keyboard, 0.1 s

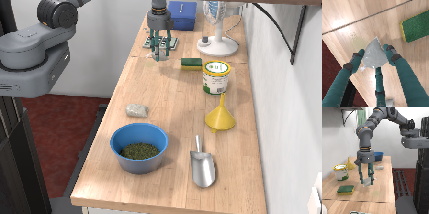R -6 808 1541, 0 100 0, 95 0 30, 59. Camera 881, 0 58 81, 100 0 0

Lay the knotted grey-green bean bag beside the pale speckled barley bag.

> a4 s14 e2 x2
